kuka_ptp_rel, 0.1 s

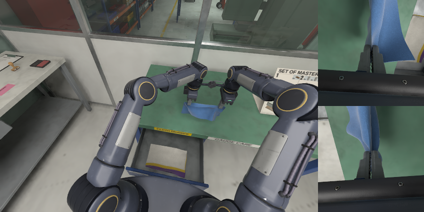R joints 4 47 4 67 -25 68 -82, 595 -251 998, 0 0 -100, 100 1 0, 2. L joints -21 71 23 43 -39 81 -49, 593 -73 994, 0 0 -100, -100 0 0, 3. Torso joints 577. Base. Head 10 50. Camera 50 12 1586, 63 11 -77, 17 -98 0

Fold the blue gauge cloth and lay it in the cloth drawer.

R: GRIP(0.0)
L: PTP_REL {A1 0.02, A2 -0.09, A3 0.01, A4 0.08, A5 0.01, A6 0.02, A7 0.00}
L: GRIP(0.0)
